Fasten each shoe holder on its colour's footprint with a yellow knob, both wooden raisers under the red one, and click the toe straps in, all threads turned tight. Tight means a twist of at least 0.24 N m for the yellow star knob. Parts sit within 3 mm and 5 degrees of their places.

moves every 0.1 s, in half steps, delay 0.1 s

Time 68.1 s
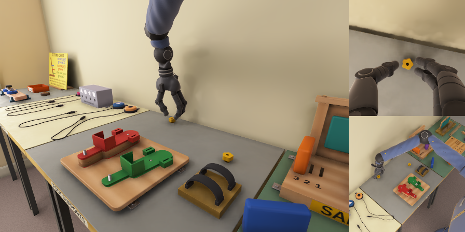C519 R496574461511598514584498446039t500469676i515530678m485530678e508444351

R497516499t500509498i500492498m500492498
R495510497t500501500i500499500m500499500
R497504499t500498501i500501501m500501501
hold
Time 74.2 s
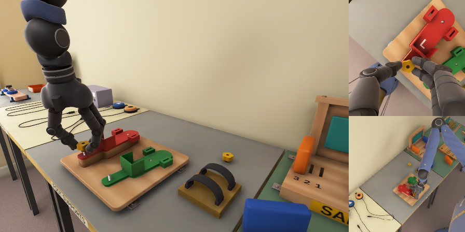C519 R437563368502598518600498503023t500477676i515521678m485523678e526426325

R496506499501502502500
R496504499501518502500
R497502499500534500500e485498519
R496502501499542498500
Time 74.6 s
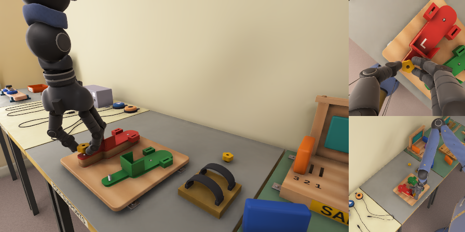C519 R437564368502598518600499498022t500477676i515521678m485523678e526428326

R496502501500544500500
R496502501500546500500
R498502501500546500500e484496522
R496502501500544500500
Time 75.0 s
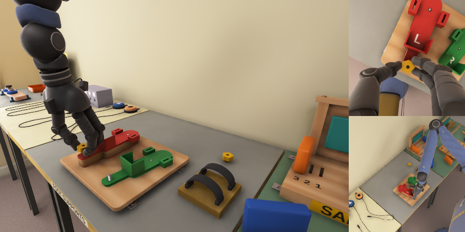C519 R437564368508598516593498464022t500477676i515521678m485523678e520425334

R496502501500542500500
R498502501500528500500
hold
hold
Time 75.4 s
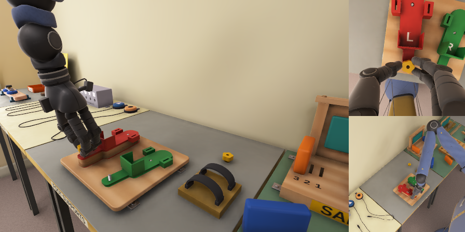C519 R437564368511598514582498443022t500477676i515521678m485523678e517425336

Rt500508498i500494498m500493499
Rt500503499i500498499m500498499
Rt500499500i500501500m500501500
Rt500498500i500502500m500502500
Rt500497500i500503500m500503500
R497500499t500496500i500504500m500504500
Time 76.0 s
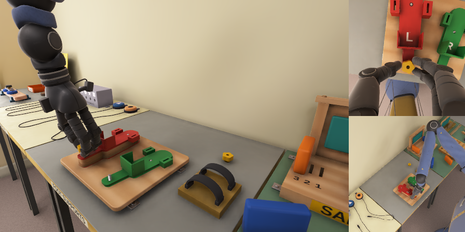C519 R438565369512598514582498443027t500475676i515523678m485526678e517425337

Rt500494500i500508500m500506500
Rt500495500i500506500m500503500
hold
hold
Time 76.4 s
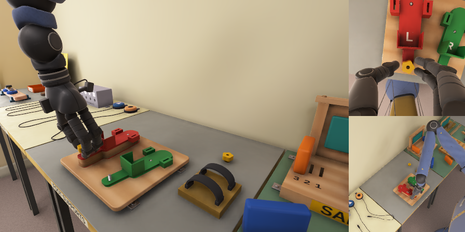C519 R437565368511598514582498443039t500469676i515530678m485530678e517425337

R500498500t500499500
R521496502497500503500
R545496503494500506500
R551496497490500509500
R545498490490500509500t500501500e546508433
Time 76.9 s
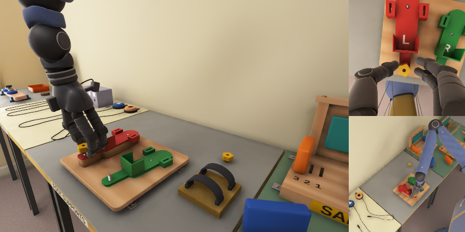C519 R442564369509599511582499443041t500467677i515530678m485530678e522426330

R533498479490500507500
R521498466490500507500t500506499
R505498456490500509500t500506499
R490498449490498509500t500506499
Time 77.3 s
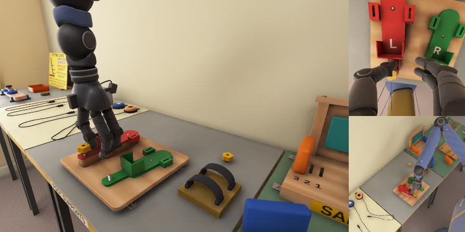C519 R450564367503600505581500442043t500464677i515530678m485530678e531427319

R471498453t500502500
R459498469t500497501
R453500491t500495501
R454502506t500493502e477498541
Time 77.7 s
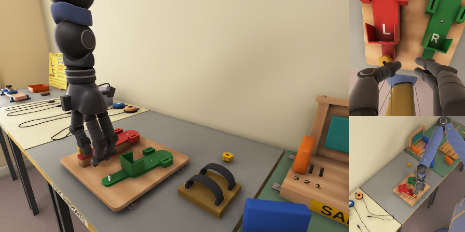C519 R447564358499600501581501442033t500475675i515530678m485530678e533428316

R461502523t500490503e473496542
R471500536t500486504
R487498546t500485503
R507500550t500488502
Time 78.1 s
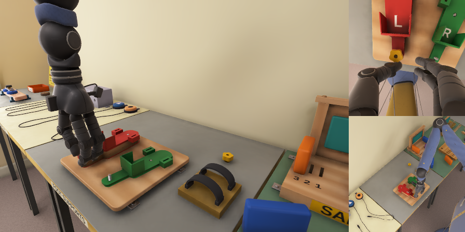C519 R439564360499600500582501443035t500472676i515530678m485530678e527427324

R523502539
R530500522t500499500
R533496505t500505499
R536496493t500506499
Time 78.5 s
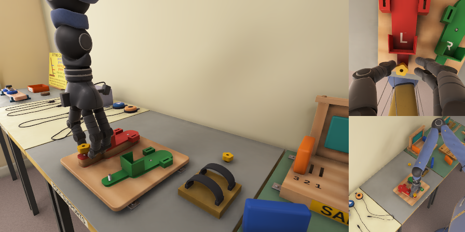C519 R443565369499600500582501443047t500461678i515530678m485530678e528428324

R531496480t500507499e522500462
R523498466t500509498
R507498454t500510498
R489498449t500508498
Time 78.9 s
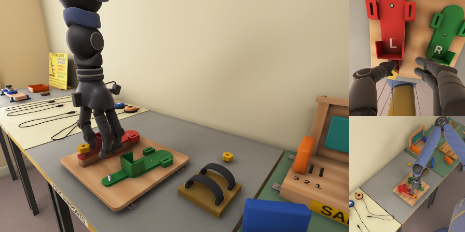C519 R450565367499600501581501442044t500464677i515530678m485530678e532427317

R470498457t500503500
R460498473t500498501
R455500491t500496501
R456500505t500493502
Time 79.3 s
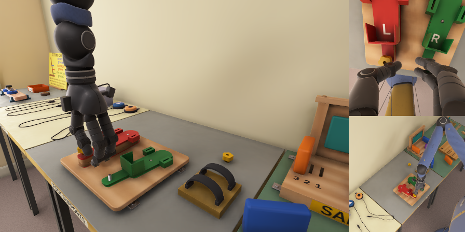C519 R447564358499600501581501442032t500476675i515530678m485530678e533428316

R460500521t500490503e473498542
R469500535t500486504e473498540
R483500547t500483504e483500526
R502500554t500483504
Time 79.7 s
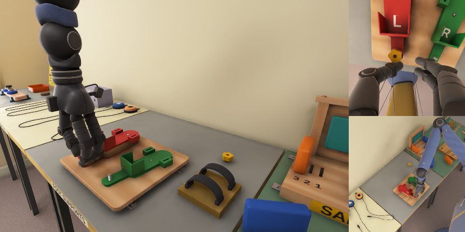C519 R440565359499600500582501443031t500477674i515530678m485530678e527427324

R511502534
hold
Rt500505499
Rt500507498
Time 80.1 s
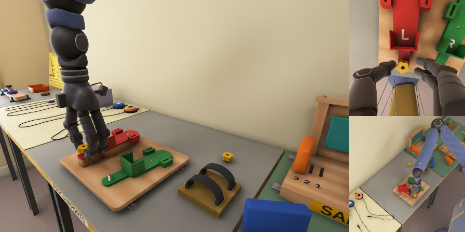C519 R441565367499600500582501443047t500461678i515530678m485530678e526428326

Rt500506499
Rt500505499
R506498505t500505499
R521498512
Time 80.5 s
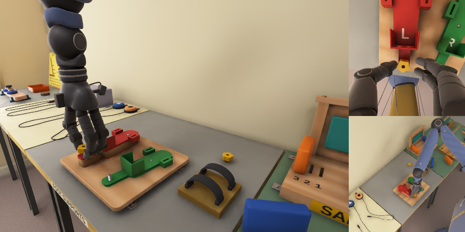C519 R440565367499600500582501443043t500465677i515530678m485530678e526427326

R533498511t500505499
R540498500t500506499
R537498484t500507498
R530498470t500508498e525502459
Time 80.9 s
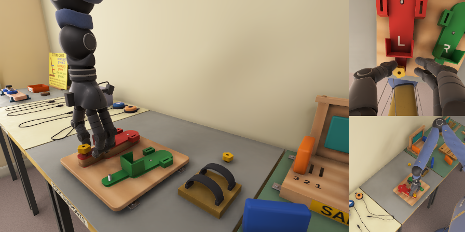C519 R446565369499600500582501443043t500464677i515530678m485530678e529428322

R516498457t500509498
R497498451
R480498456t500502500
R469498468t500498501
